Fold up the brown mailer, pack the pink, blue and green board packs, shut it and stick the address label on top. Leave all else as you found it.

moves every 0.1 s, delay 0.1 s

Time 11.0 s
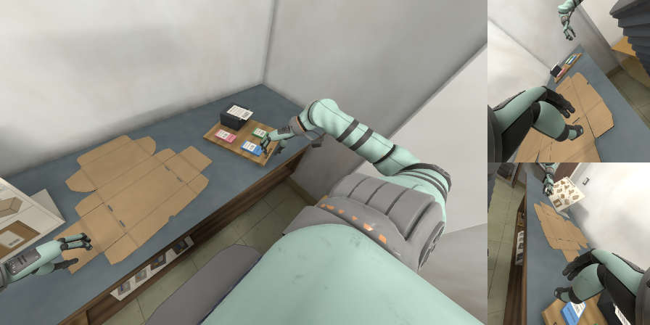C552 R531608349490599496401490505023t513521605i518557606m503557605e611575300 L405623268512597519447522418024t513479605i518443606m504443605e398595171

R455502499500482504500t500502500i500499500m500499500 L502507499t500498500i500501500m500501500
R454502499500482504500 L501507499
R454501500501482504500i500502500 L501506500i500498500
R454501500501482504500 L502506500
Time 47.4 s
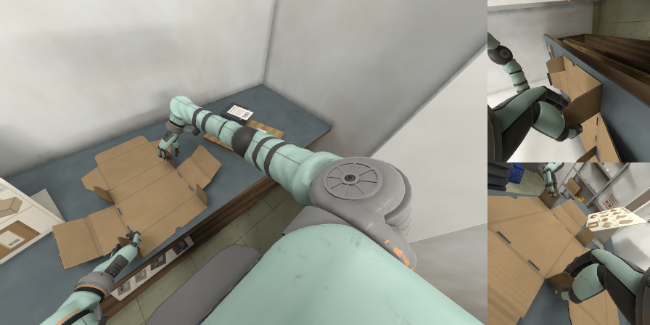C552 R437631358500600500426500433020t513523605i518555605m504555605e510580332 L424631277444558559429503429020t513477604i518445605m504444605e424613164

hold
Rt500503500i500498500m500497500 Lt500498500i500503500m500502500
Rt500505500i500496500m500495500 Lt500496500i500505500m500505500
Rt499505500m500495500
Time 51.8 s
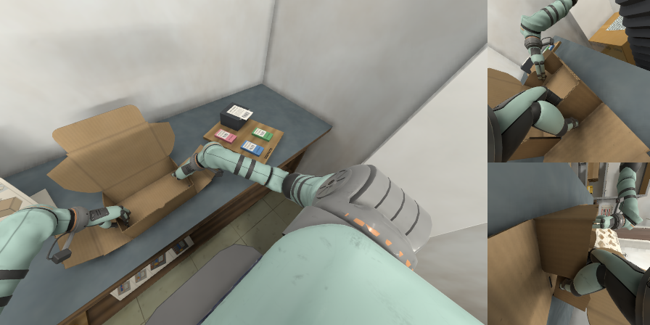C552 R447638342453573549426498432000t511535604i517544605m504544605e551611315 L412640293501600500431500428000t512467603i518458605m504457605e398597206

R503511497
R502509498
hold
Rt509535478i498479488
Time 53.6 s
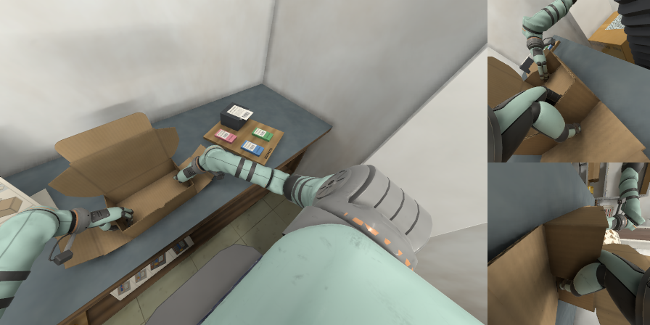C552 R448641341453574549426498432000t512535604i518544605m504544605e552612314 L412642292500600500431500428018t512477604i518446604m503446605e398598205

Li500502501
L500498500
L500487500
L499474501501501501500e494492501
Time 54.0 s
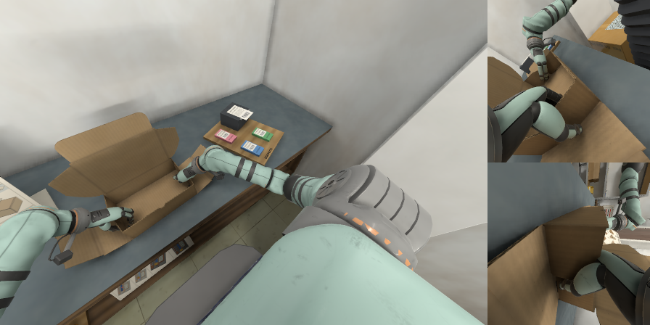C552 R448641341453574549426498432000t512535604i518544605m504544605e552612314 L412641292500600500431500428020t513477604i518444605m503445606e398598205

L497464503502502502500
L492458503504502503500
L484459496506502502500
L475465486508503500500
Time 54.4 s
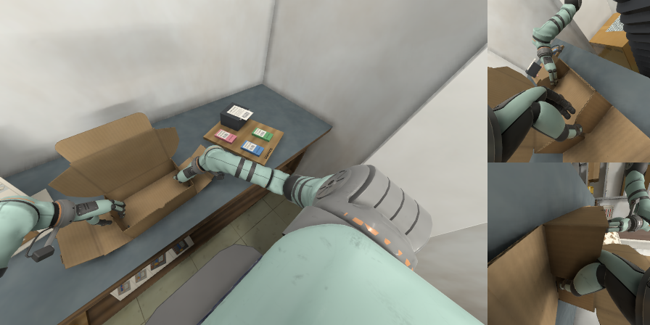C552 R448641341453574549426498432000t512535604i518544605m504544605e552612314 L410627293497600503429500429020t513477604i518445605m503445606e394592206

L468479476509503497500
L464491468510502494500
L462496464510501493500e503505463
L462497464510501494500
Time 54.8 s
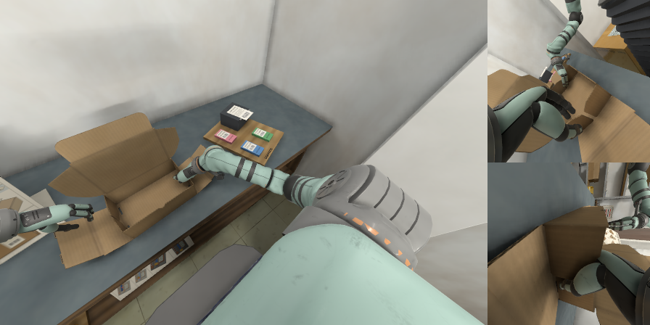C551 R448641341453574549426498432000t512535604i518544605m503544605e552612314 L397617284501598517427513433020t513477604i518445605m503445606e390589193

L462500464510502494500
L465504467510502493500
L476518477508501494500
L487533487505501496500
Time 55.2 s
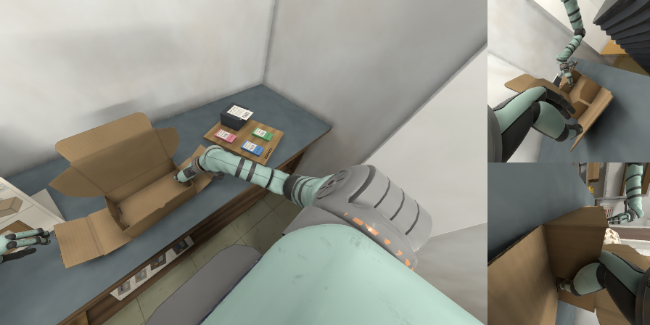C551 R448641341453574549426498432000t512535604i518544605m503544605e552612314 L381617269512594533428531438020t513477604i518445605m503445606e392590181

L496540495503501497500
L501538500502500498500
L502523501
Rt510536477i498479487m501487493
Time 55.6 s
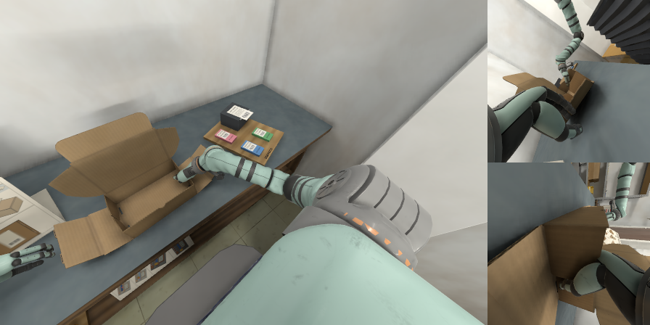C551 R448641341453574549426498432000t512535604i518544605m503544605e552612314 L377633266517591539429539441020t513477604i518445605m503445606e397597183

hold
hold
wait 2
L501499501
L501498502
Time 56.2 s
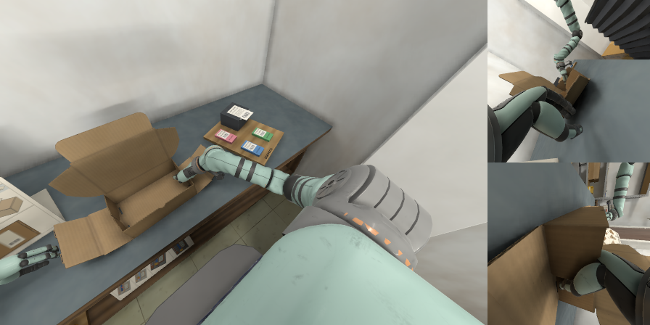C551 R448641341453574549426498432000t512535604i517544605m503544605e552612314 L378635266517591539429538441020t513477604i518445605m503445606e398598183

hold
hold
hold
L509491508501501499500t500505500i500494500m500494500
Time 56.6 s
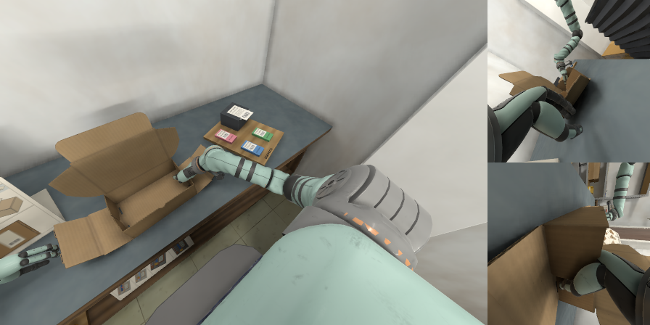C551 R448641341453574549426498432000t512535604i517544605m503544605e552612314 L378634267517591539429538441020t513477604i518445605m503445606e397598183

L517484516502501497500t500511500i500489500m500489500
L519481519502501496500t500516500i500484500m500487500
L518482518503501495500t500518500i500482500m500482500
L518484519503501494500t500514500m500478498
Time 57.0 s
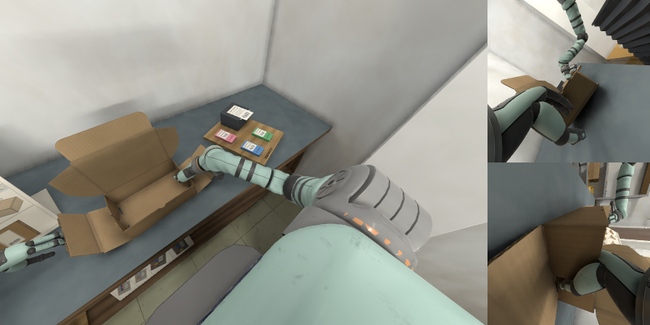C551 R448641342453574549426498432000t512535604i517544605m503544605e552612314 L384628273522589541430543443043t513489605i518432606m503434606e397598185

L519486520503501494500i500492500m500480497
L519487521503501495500m500485497
L519487520504501496500
Rt510536476m501488494 L520488520504501496500m500497500
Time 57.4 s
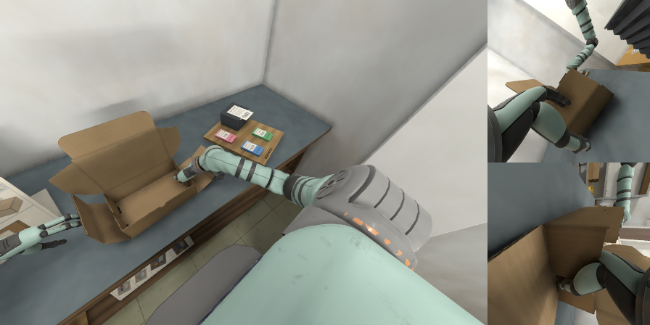C551 R448641341453574549426498432000t512535604i517544605m503544605e552612314 L392622282530585544433552446070t513500604i518421606m504413603e398599190

L520489521504500496500m500501501
L521492522503500497500m500503501
Rm499486493 L522496522502500498500m500504501
L522502521m500504501
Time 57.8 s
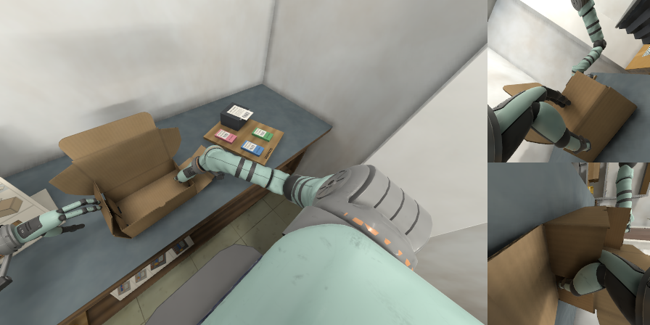C551 R448641341453574549426498432000t514535604i518544605m507544605e552612314 L401619291534581548436557449069t513500604i518421606m504415604e400602195

L521508520m500505501
Rt509535477i498478487m501487493 L518514518
L515518514m500503500
L510517509496499504500i500499499m500502500
